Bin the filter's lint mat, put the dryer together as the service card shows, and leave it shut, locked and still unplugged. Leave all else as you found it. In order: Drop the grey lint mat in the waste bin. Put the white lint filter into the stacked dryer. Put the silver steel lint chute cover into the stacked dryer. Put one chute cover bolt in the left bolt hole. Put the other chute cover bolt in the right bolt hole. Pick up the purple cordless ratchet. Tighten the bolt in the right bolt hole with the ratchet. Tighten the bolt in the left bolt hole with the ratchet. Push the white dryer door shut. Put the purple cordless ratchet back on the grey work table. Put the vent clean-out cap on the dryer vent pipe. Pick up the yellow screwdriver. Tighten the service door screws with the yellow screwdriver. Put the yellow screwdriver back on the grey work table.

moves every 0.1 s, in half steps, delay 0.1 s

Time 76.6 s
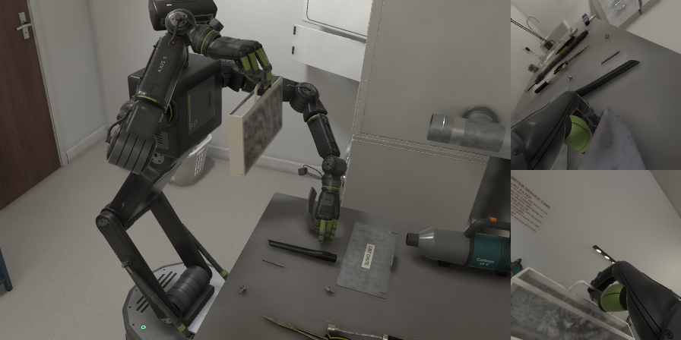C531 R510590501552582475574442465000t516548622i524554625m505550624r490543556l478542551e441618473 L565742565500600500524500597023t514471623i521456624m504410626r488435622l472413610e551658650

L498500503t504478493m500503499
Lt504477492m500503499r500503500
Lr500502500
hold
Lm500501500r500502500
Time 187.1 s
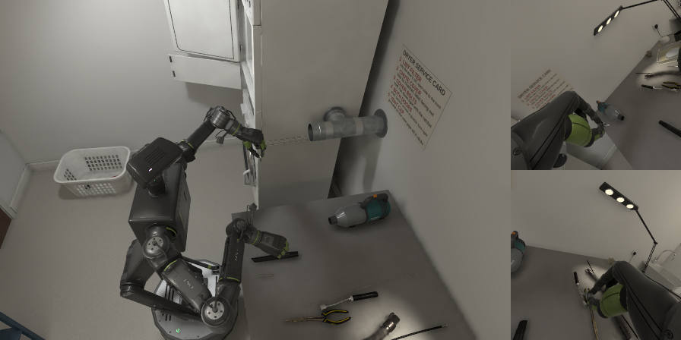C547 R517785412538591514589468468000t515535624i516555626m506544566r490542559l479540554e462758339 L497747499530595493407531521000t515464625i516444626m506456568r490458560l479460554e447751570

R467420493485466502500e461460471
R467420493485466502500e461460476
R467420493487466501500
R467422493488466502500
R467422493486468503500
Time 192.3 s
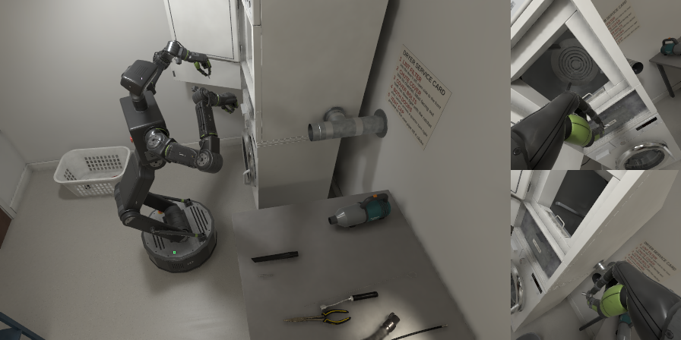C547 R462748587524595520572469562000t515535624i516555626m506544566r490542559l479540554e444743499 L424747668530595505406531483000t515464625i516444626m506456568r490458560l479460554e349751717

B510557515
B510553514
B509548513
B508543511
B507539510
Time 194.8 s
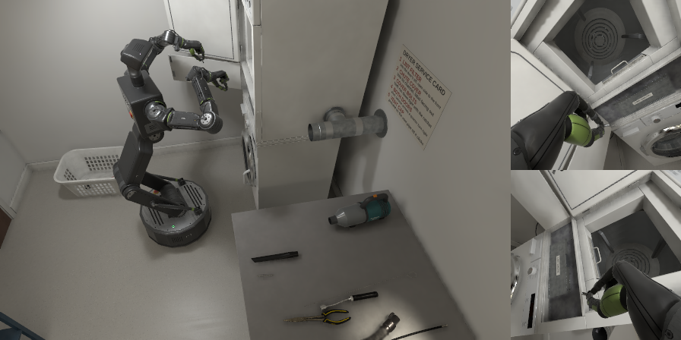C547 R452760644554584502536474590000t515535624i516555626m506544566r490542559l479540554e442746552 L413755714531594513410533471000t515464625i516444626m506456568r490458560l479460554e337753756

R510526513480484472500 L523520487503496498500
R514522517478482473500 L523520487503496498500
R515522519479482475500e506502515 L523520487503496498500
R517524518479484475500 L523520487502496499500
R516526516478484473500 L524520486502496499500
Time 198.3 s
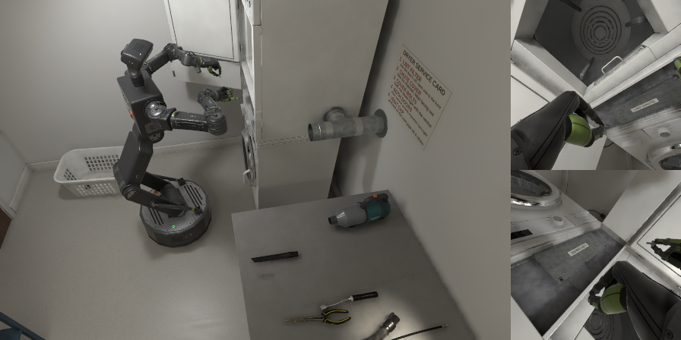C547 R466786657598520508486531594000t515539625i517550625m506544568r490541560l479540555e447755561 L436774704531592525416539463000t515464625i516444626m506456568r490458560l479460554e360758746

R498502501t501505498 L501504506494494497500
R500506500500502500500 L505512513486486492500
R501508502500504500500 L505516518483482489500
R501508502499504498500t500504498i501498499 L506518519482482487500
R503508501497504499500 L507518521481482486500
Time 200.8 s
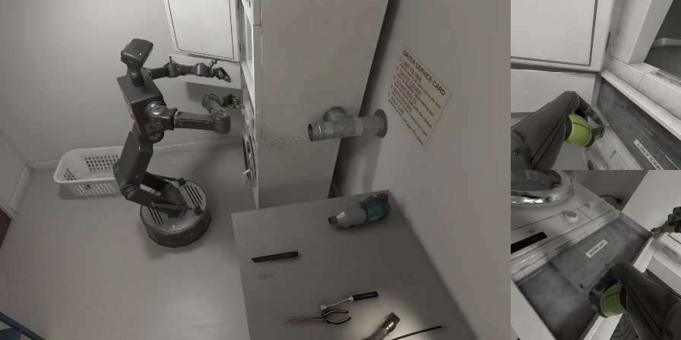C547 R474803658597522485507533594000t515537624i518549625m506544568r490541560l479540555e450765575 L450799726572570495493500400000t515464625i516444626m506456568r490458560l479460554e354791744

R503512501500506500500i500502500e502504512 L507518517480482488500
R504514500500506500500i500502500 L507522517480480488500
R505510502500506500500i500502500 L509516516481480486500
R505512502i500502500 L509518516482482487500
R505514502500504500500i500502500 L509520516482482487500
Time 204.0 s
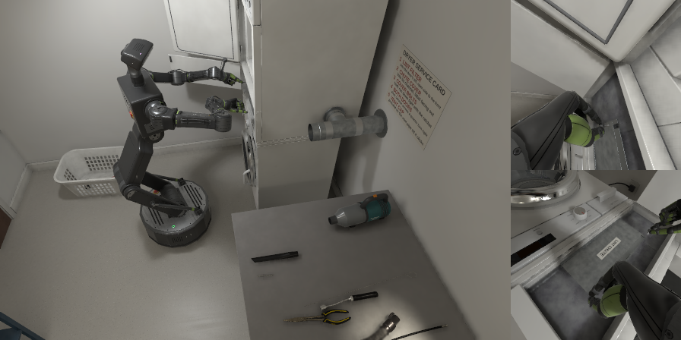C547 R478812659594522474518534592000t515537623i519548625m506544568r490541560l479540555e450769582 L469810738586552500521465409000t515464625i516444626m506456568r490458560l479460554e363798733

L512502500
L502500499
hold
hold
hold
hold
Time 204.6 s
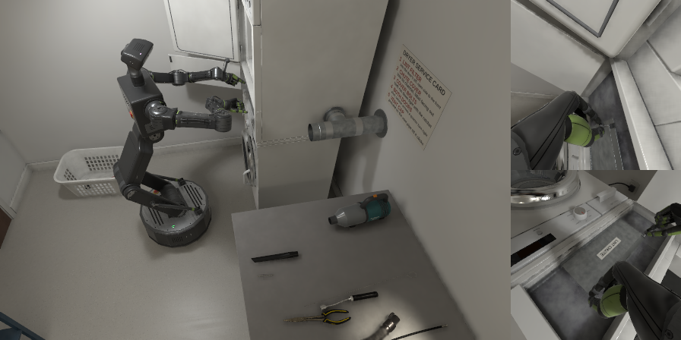C547 R478812659594522474518534592000t515537623i519548625m506544568r490541560l479540555e450769582 L471811738586552500521465409000t515464625i516444626m506456568r490458560l479460554e365798732

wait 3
L502498499
L506498499
L509496500
L507496501e509490500
Ri500502500
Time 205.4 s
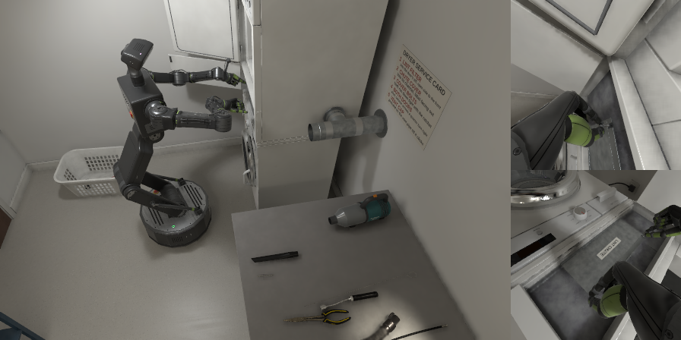C547 R478812659594522474518534592000t515537623i519548625m506544568r490541560l479540555e450769582 L473811738586552500521465409000t515464625i516444626m506456568r490458560l479460554e366797731

hold
hold
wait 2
L500498500
L501498502
Ri500502500 L503498501
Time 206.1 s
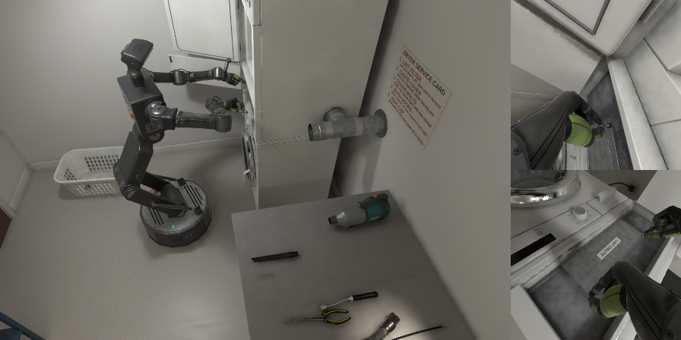C547 R478812659594522474518534592000t515537623i519548625m506544568r490541560l479540555e450769582 L474811738586552500521465409000t515464625i516444626m506456568r490458560l479460554e366797731

Ri500502500
Ri500502500 L500498500
Ri500502500
Ri500502500
Ri500502500
Ri500502500
Ri500502500
Ri500502500
Ri500502500
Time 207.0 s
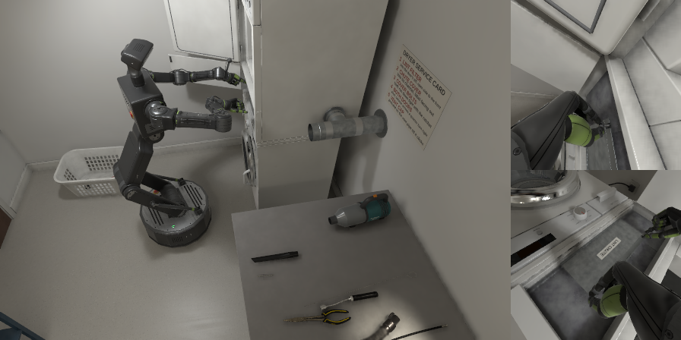C547 R478812659594522474518534592000t515537623i519548625m506544568r490541560l479540555e450769582 L474811738586552500521465409000t515464625i516444626m506456568r490458560l479460554e367796731

Ri500502500
Ri500502500
L500498500
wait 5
L499496498510498501500
L500496496523498504500
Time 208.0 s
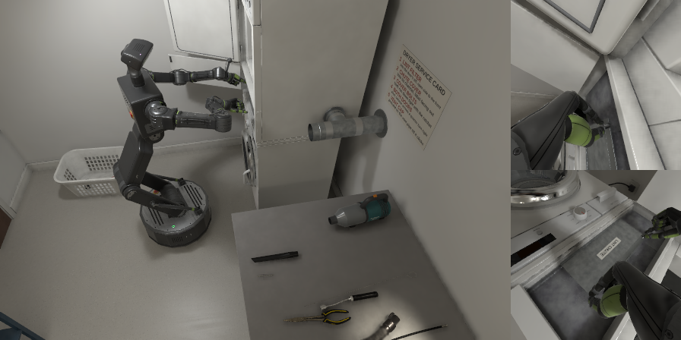C547 R478812659594522474518534592000t515537623i519548625m506544568r490541560l479540555e450769582 L474811738586552501521466409000t515465625i516444626m506456568r490458560l479460554e367796731

L500496496530500504500
L500496496532500505500
L500496496532500505500
Rt500504499 L500496496532500505500
L499498494532500505500e511492491
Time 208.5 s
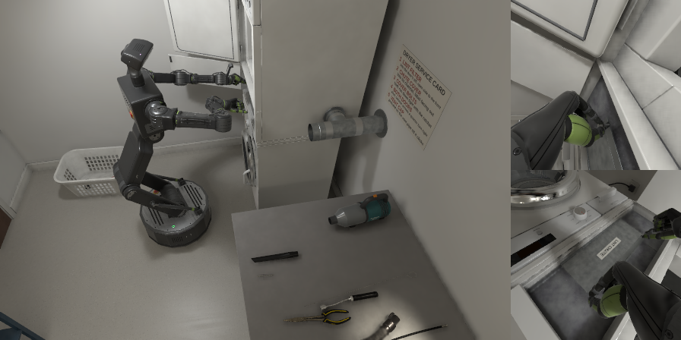C547 R478812659594522474518534592000t515537623i519548625m506544568r490541560l479540555e450769582 L475811738583554516523494403000t515464625i516443626m506456568r490458560l479460554e370796728

L499498494531500506500
L500498496531500506500
L500500496532500505500
L500498496530500504500
L500498496525500504500
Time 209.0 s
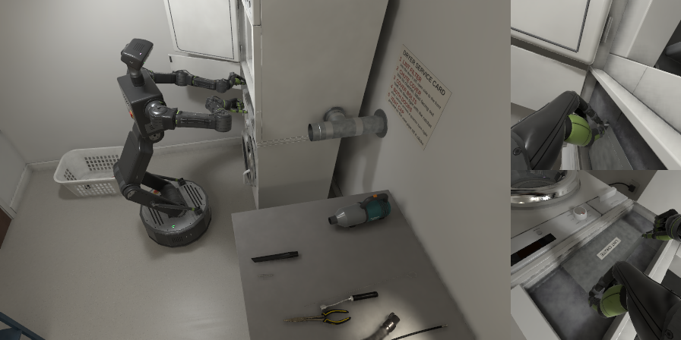C547 R478812659594522474518534592000t515537623i519548625m506544568r490541560l479540555e450769582 L475811737580551532522524405000t515464624i516443626m506456568r490458560l479460554e372795726

L498498497515500503500
Lt500493498i501507498
Lm500500499
hold
hold
L496498500t500495498i501506498
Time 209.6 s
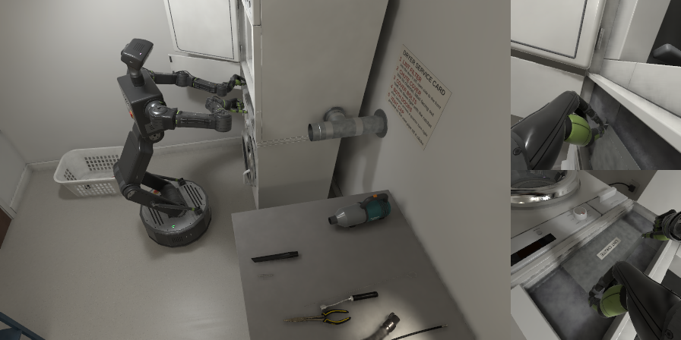C547 R478812659594522474518534592000t515537623i519548625m506544568r490541560l479540555e450769582 L475811737579549536522533408000t515464624i516443626m506456567r490458560l479460554e372795726

hold
L495498498
Ri500502500 Lt500494499m500500501
L496498500
hold
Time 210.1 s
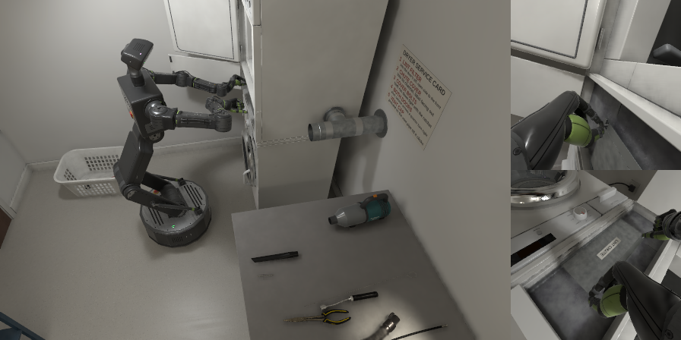C547 R478812659594522474518534592000t515537623i519548625m506544568r490541560l479540555e450769582 L474811737579549536521533408000t515464624i516443626m506456568r490458560l479460554e372795726

hold
hold
hold
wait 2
L497496502
hold
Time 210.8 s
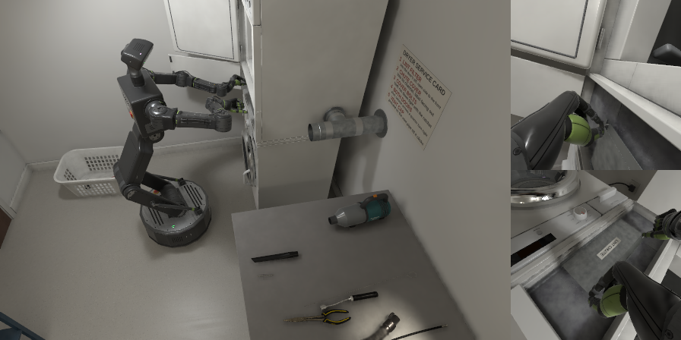C547 R478812659594522474518534592000t515537623i519548625m506544568r490541560l479540555e450769582 L474811737579549536522533408000t515464625i516443626m506456568r490458560l479460554e372795726

hold
L497498499
hold
L498498501
L497496502
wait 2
L500498500
hold
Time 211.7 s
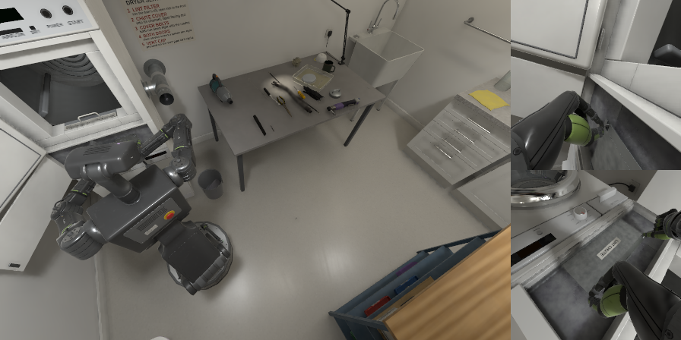C557 R327741455498522597407534490000t515537623i519548625m506544568r490541560l479540555e409698451 L253740429443549565582533547000t515464625i516443626m506456568r490458560l479460554e294724334

L500496500
L500496500
hold
L500498498
hold
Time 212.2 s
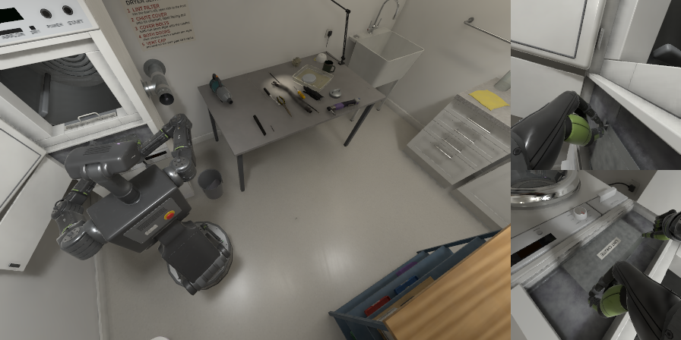C557 R327741455498522597407534490000t515537623i519548625m506544568r490541560l479540555e409698451 L253740430443549565582533547000t514464625i516443626m506456568r490458560l479460554e294724335

hold
Lt502494498l500500501
hold
hold
L502498500496500509500
L502498500492500520500e503494512
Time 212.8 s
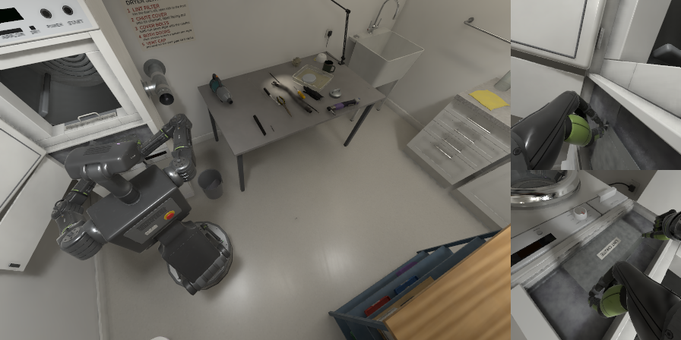C557 R327741455498522597407534490000t515537623i519548625m506544568r490541560l479540555e409698451 L253740430441549565581535547000t515464624i516443626m506456568r490458560l479460555e294724335

L502498500489500525500
L504498499487500525500
L504500501487498525500
L504500501487498527500
L504500499487500527500
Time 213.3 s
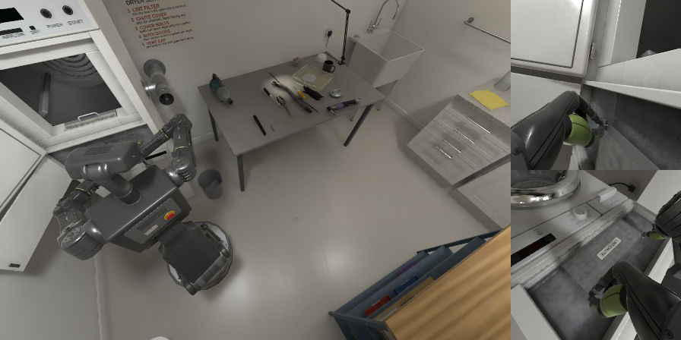C557 R327741455498522597407534490000t515537623i519549625m506544568r490541560l479540555e409698451 L253740430430540559569559542000t515464624i516443626m506456568r490458560l479460555e296724338

Ri500502500 L502500500487500525500
L502500498487500525500
L503500497487500525500
L503502497489500525500
L502502498490500521500
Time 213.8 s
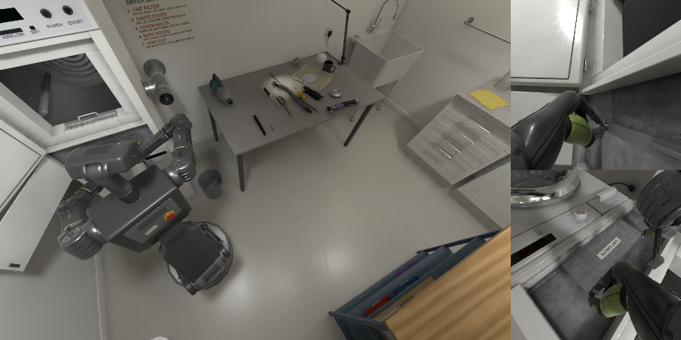C557 R327741455498522597407534490000t515537623i519549625m506544568r490541560l479540555e409698451 L254740430422529555553578533000t516464624i516443626m506456568r490458560l479460555e297725339

L502500498494500511500
L502498498497500505500
hold
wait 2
L501498496
L503498493e498494502
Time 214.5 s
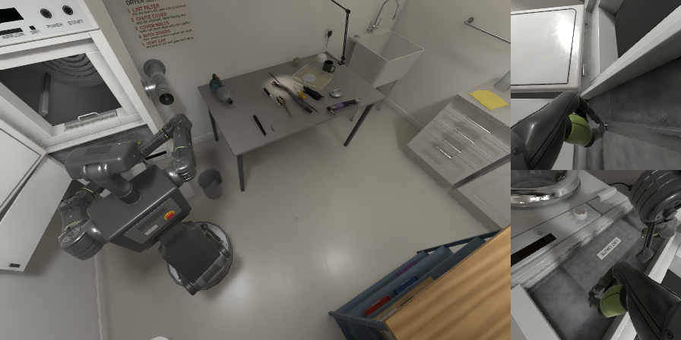C557 R327741455498522597407534490000t515537623i519549625m506544568r490541560l479540555e409698451 L254741430420527554548582530000t516464624i516443626m506456568r490458560l479460555e298725339

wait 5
Lt499495499
hold
hold
Lt499497499i500503499
Lt500500499i500500501
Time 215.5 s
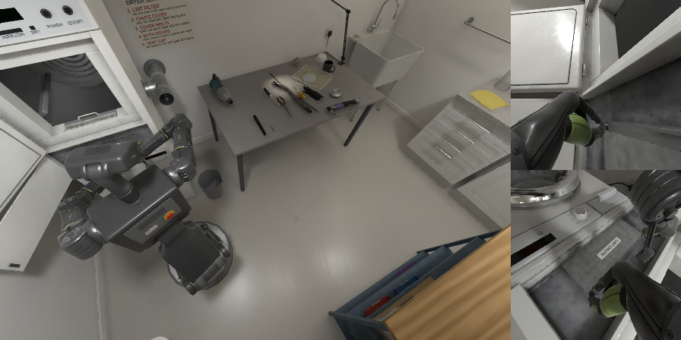C557 R327741455498522597407534490000t515537623i519549625m506544568r490541560l479540555e409698451 L254741430420527554548582530001t516464624i516442627m506456568r490458560l479460555e297724340

Lt500502500i500498500
Lt501504500i500496500
Lt500511500i499489498m500500502r500500502l500500501
Lt499509500m500501503l500501502
Lt499506500i499493499m500501504r500500503l500501503
Li500499500m500501503
Lm500500502r500500502
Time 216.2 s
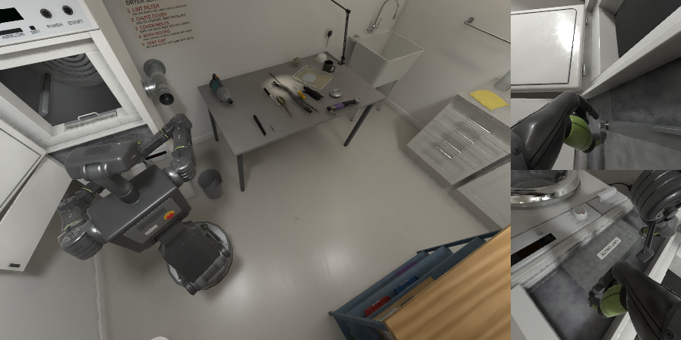C557 R327741455498522597407534490000t515537623i519549625m506544568r490541560l479540555e409698451 L254741430420527554548582530015t516474624i515432625m506457572r490459563l478461558e297725339

Lm500500502r500500502l500500502
hold
Lr500501501
Lr500501501
R507496486t500502499i500503500r500500501 L507498486
R517496464t500496500i499510502m500500503r500500502l500500502 L517498464
R527496445498500500500t500488500i498522503m500500505r500498503 L525498445
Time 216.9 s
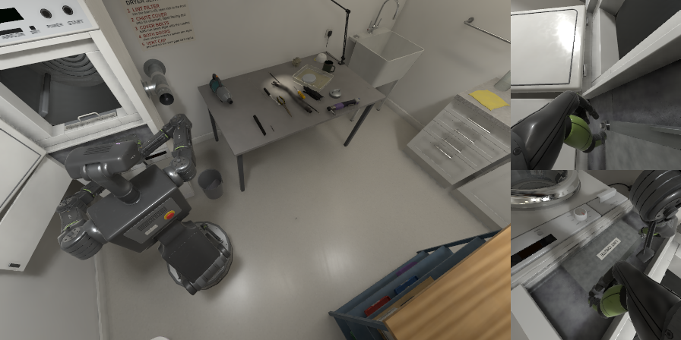C557 R329741452498522597407534490000t514537623i519549625m506544569r490541561l479540555e409699451 L256741427420527554548582530015t516474624i515432625m506457574r490460565l478461560e295725336

R535492437494504501500t500486500i498522502m500500506r500498503 L528496439
R540484448486508501500t500490501i497519501r500499503l500500502 L529486436496504499500e464492448
R537474474476514503500i498509499 L533468434489510496500e453474434
R533468493470516504500t500500501i499500498 L532450438482514492500e449460427
R531466500466518503500r500501501 L529440445476518491500e451448427
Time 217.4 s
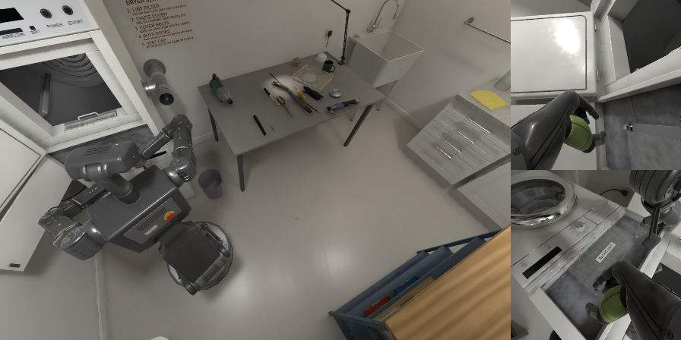C557 R339737442505538592405531493019t514524624i515571627m506544575r490539565l478540558e411698452 L264735410425534557553582521014t516474624i515432625m506457574r490460566l478461560e285721320

R531466503466518503500t500502500r500501501l500499501 L526434449472522492500e455438426
R531466503466518505500i499500500 L526432451471522490500
R531466503466518505500 L527430453473522489500
R531468503466518503500l501500501 L527430453473522489500
R531468503466516503500e542478503 L526432451471520490500e484434434
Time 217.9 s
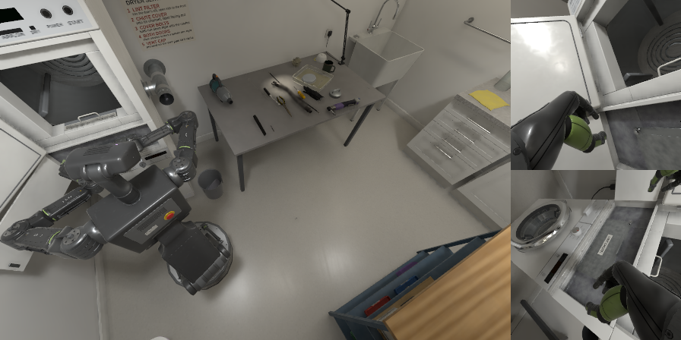C557 R348729442517566573403526499016t514525624i515569626m506544575r490540566l478539559e422694453 L272718397441556559562578488014t516474624i515432625m506457574r490460566l478461560e276705301

R532468505466516505500t500501500 L527432453471520490500e488428435
R532466505466518505500 L526432458473522489500
R534468505466518503500 L522432460473522489500
R532468505468516503500 L518430461471522490500
R532470505468516503500 L520430461471522490500
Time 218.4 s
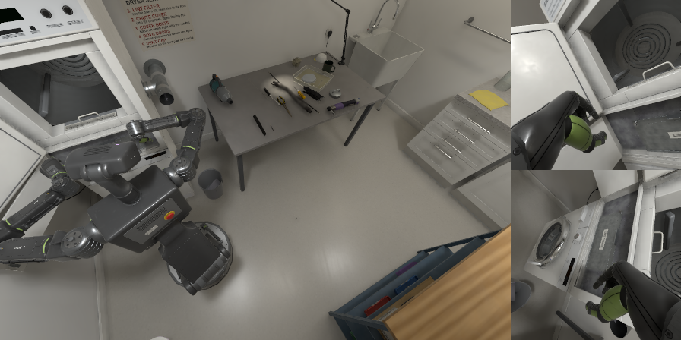C557 R356722443523586546403522506015t515526624i515569626m506544575r490540566l479539560e434690454 L278701386458575551562565456014t516474624i515432625m506457574r490460566l478461560e275688284

R532470505466518503500 L529432455473522489500
R534470505466518505500 L535436445473522487500
R534472505466518505500 L535438445471522488500e517456455
R534472505466518503500 L532438450471520490500e516456470
R532472505468516503500 L528440457473520489500
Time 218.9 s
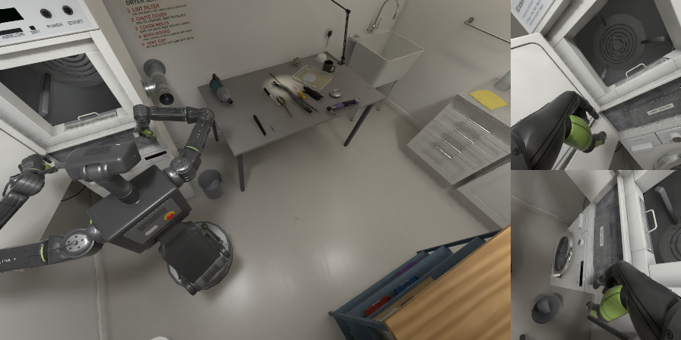C557 R365715443524596512404522515015t515526624i515569626m506544575r490540566l479539560e445689452 L287684372475590537556544430014t516474624i515433625m506457574r490460566l478461560e279675272

R528474506472514504500 L524444462475520489500
R521482504480510502500 L518460471482514492500
L509482486
hold
R500498498500500500500 L500498498500500500500
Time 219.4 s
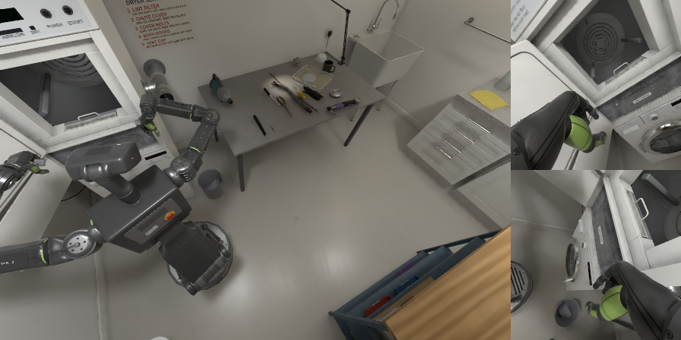C557 R369711443522597496404523519015t515526624i515569626m506544575r490540566l479539560e450689451 L291676366484595527551531420014t516474624i515432625m506457574r490460566l478461560e281671271

hold
hold
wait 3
L502500500
hold
hold
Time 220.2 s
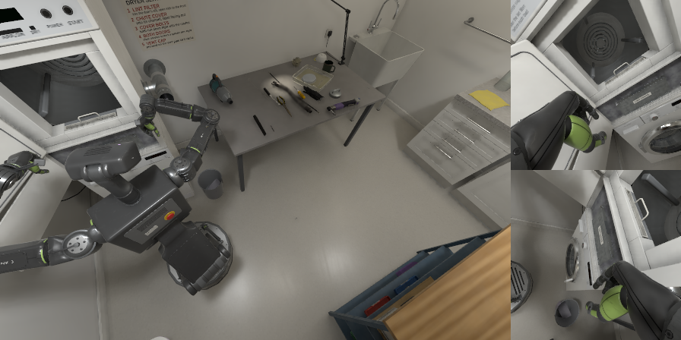C557 R369711443522597496404523519015t515526624i515569626m506544575r490540566l479539560e450689451 L291676366484595527551531420014t516474624i515432625m506457574r490460566l478461560e281671271

hold
B500498498
B498493494
B496486487
B494479480
B491472473
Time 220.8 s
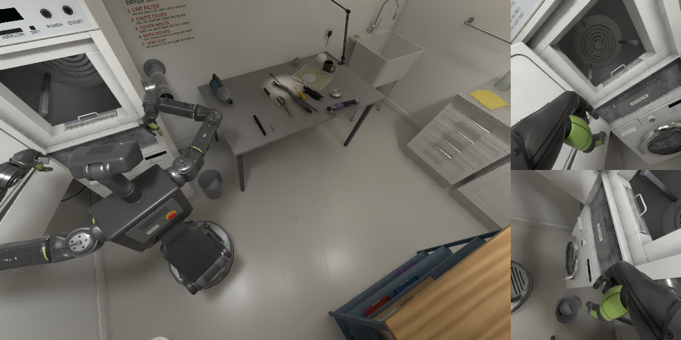C557 R377711447522597496405523522015t515526624i515569626m506544575r490540566l479539560e459689452 L296676373485595528548531418014t516474624i515432625m506457574r490460566l478461560e283671279

B489465466
B487459460
B486454455
B484450451
B482446447
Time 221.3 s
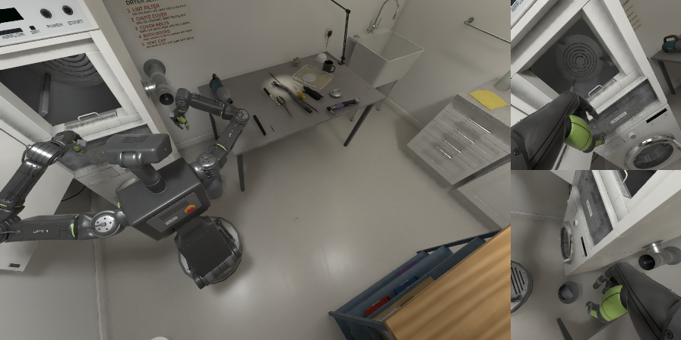C557 R418711460521597492410523537015t515526624i515569626m506544575r490540566l479539560e499689452 L327676399489595529534531411014t516474624i515432625m506457574r490460566l478461560e299671308

B481442444
B480440441
B479439439
B479437438
R501498496 B479437439
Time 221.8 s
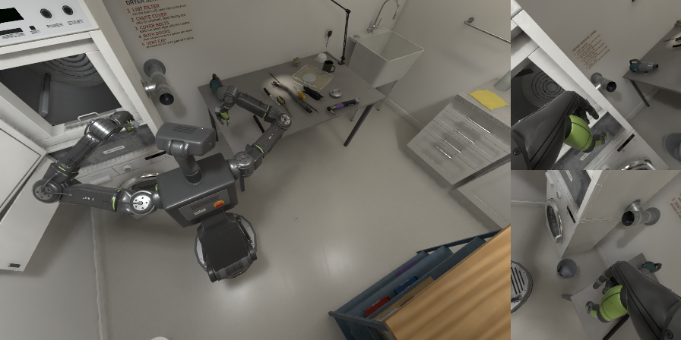C557 R478711467519597488420523556015t515526624i515569626m506544575r490540566l479539560e555689441 L376676428496595531514531406014t516474624i515432625m506457574r490460566l478461560e328671345

B479438440
B480440441
B481443444
B482446447
B484450451
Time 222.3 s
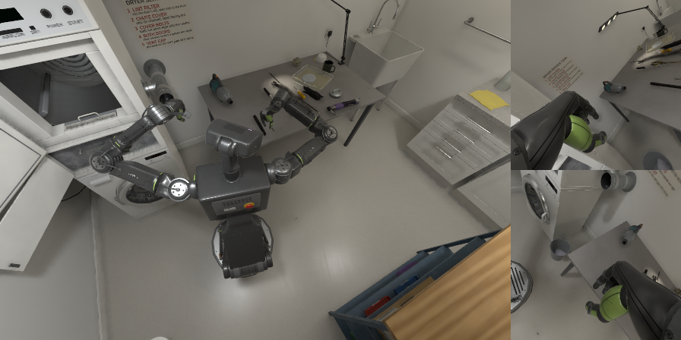C557 R538711461515597484434522572015t515526624i515569626m506544575r490540566l479539560e607689419 L429676445502595531493531405014t516474624i515432625m506457574r490460566l478461560e364671374

B486455456
B487461461
B489466467
B492473474
B494480480
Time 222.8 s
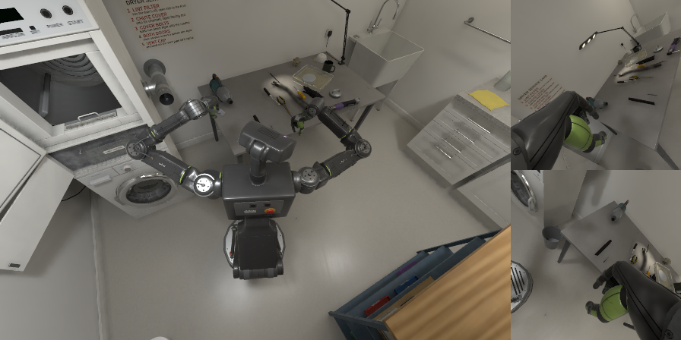C557 R574711450513597482445522580015t515526624i515569626m506544575r490540566l479539560e636689399 L464676449507595531480531407014t516474624i515432625m506457574r490460566l478461560e389671388

B496487487
B498493494
hold
hold
hold
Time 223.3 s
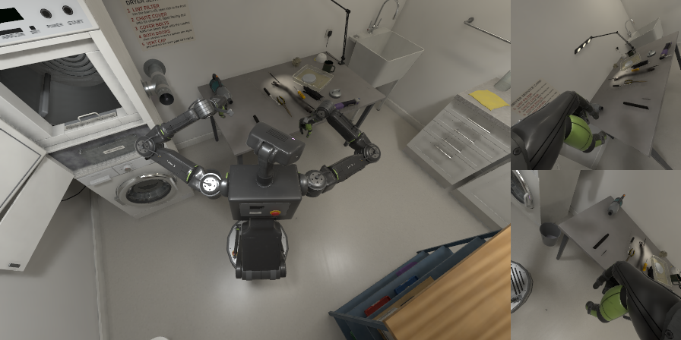C557 R579711448513597481447523582015t515526624i515569626m506544575r490540566l479539560e641689395 L470676450508595530478531408014t516474624i515432625m506457574r490460566l478461560e394671391

hold
hold
B500499500
B499494500
B497486501
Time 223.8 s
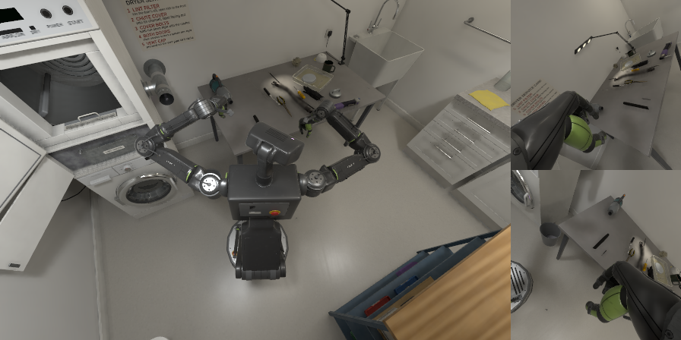C557 R580711447513597481447523582015t515526624i515569626m506544575r490540566l479539560e642689395 L470676450508595530478531408014t516474624i515432625m506457574r490460566l478461560e395671391

B495478501
B493471501
B492463501
B491456502
B489451502
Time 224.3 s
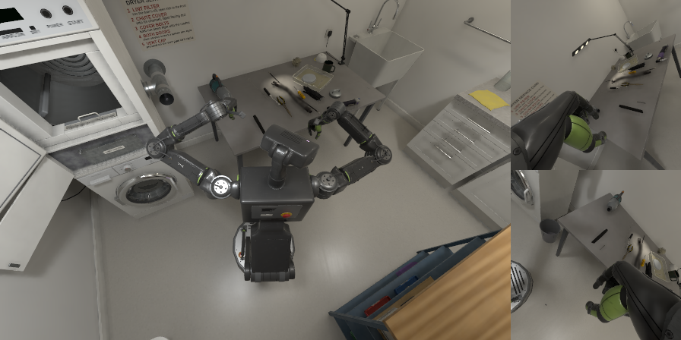C557 R597711444513597482446523581015t515526624i515569626m506544575r490540566l479539560e659689392 L487676446508595531478532408014t516474624i515432625m506457574r490460566l478461560e413670387

B488447502
B488443503
B487440503
B486437502
B486436502
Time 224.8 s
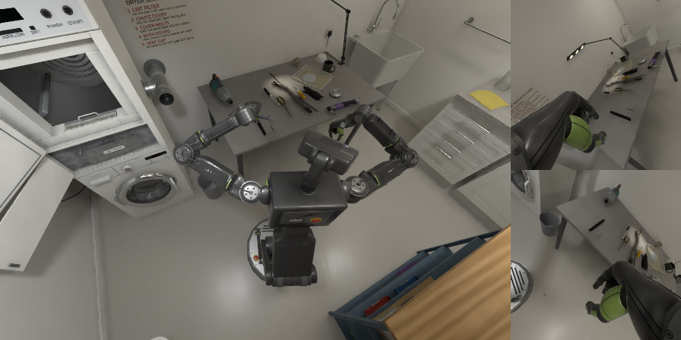C557 R628711439513597482446523581015t515526624i515569626m506544575r490540566l479539560e690689387 L518676439507595531479531407014t516474624i515432625m506457574r490460566l478461560e444671379

B487437503
B487439503
B487441502
B488444502
B489448502
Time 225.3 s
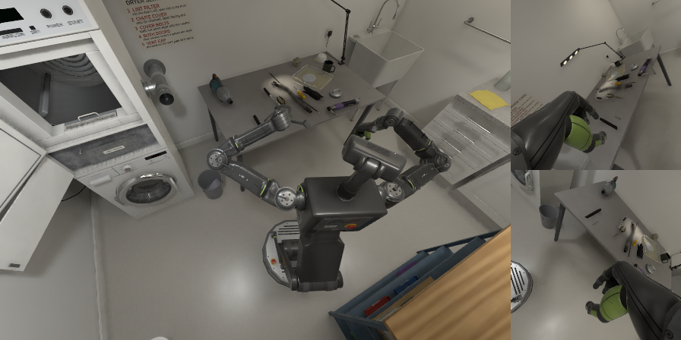C557 R661711434513597482445522580015t515526624i515569626m506544575r490540566l479539560e723689383 L551676433507595531480531407014t516474624i515432625m506457574r490460566l478461560e476671373

B490453502
B491459502
B493466502
B494474501
B496482501
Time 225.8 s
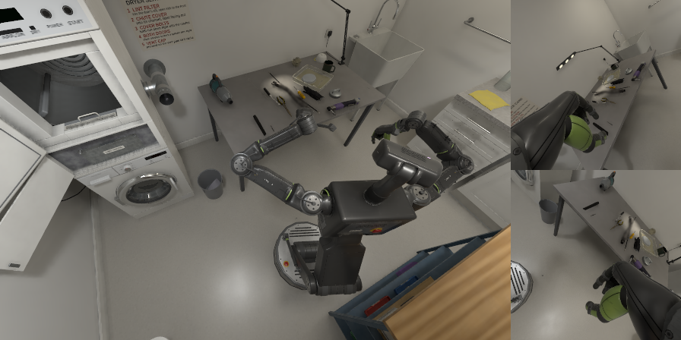C557 R681711430513597482444522580015t515526624i515569626m506544575r490540566l479539560e743689380 L572676429506595531480531407014t516474624i515432625m506457574r490460566l478461560e497671368

B498490500
B500495500
B503491500
B509481501
B514470501
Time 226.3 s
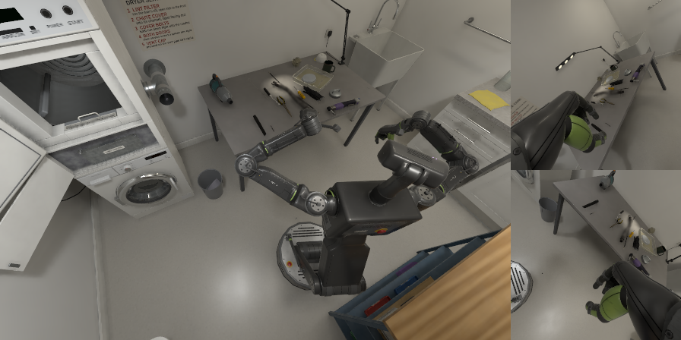C557 R685710431514597482444523580015t515526624i515569626m506544575r490540566l479539560e750689382 L575676430507595531481532407014t516474624i515433625m506457574r490460566l478461560e503671370

B518460501
B522452502
B525446502
B526444502
B526443502
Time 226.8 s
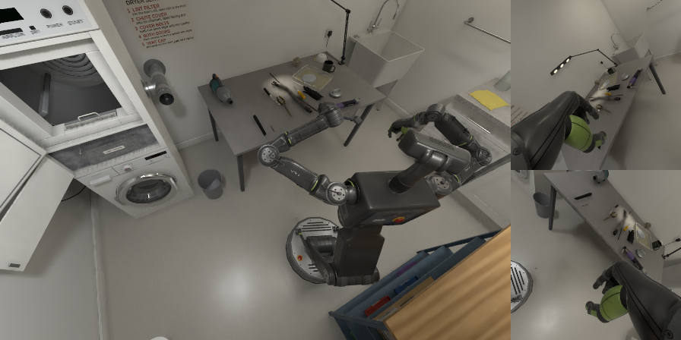C557 R712711446513597482444522580015t515526624i515569626m506544575r490540566l479539560e775689396 L602676444506595531481531407014t516474624i515432625m506457574r490460566l478461560e529671382

B525445502
B523449502
B520456502
B516464501
B512474501
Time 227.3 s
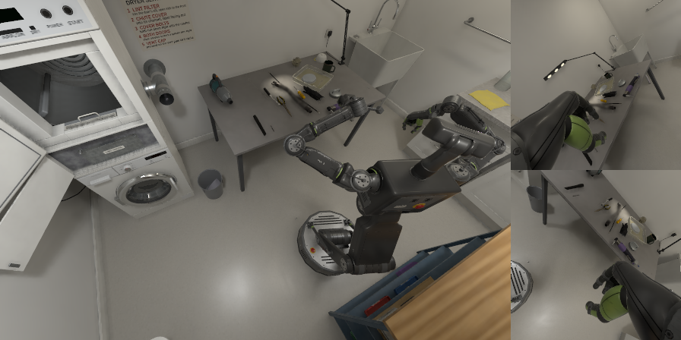C557 R737711460513597482443522579015t515526624i515569626m506544575r490540566l479539560e800689410 L628676457506595531482531407014t516474624i515432625m506457574r490460566l478461560e553671394

B507485501
B504494500
B507497500
B515494500
B525488500
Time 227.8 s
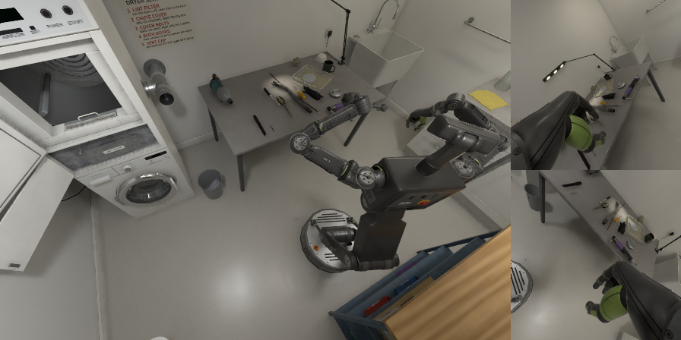C557 R739710463514597483443522579015t515526624i515569626m506544575r490540566l479539560e804689415 L630676460507595531482532407014t516474624i515433625m506457574r490460566l478461560e558671399

B534483500
B542480500
B548478499
B552476500
B554475500
